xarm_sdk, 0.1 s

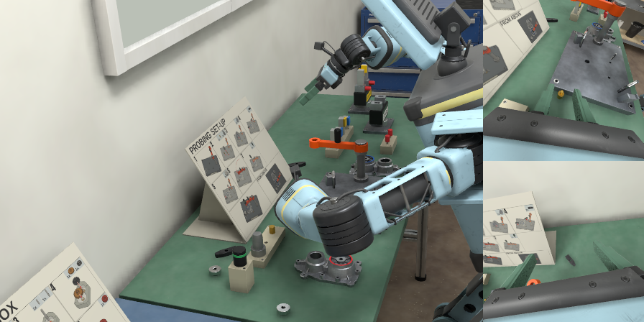R 552 -288 252, 73 10 -68, 13 -99 0, 110. L 439 113 67, 10 -81 -58, -99 -12 0, 36. Base. Camera 2 1559 902, 36 -84 -41, -93 -36 -8
right.set_servo_cartesian([551.7, -287.6, 251.6, 179.8, -47.3, 7.8])
right.set_gripper_position(850)
left.set_servo_cartesian([438.8, 113.2, 67.4, -179.9, -54.6, -82.9])
left.set_gripper_position(279)
base.move(0.0, 0.0, 0.0)

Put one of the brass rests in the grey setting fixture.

right.set_servo_cartesian([551.7, -287.9, 251.4, 179.8, -47.3, 7.8])
left.set_servo_cartesian([440.9, 119.3, 65.4, -180.2, -57.3, -88.8])
base.move(-0.1, -0.3, 0.0)
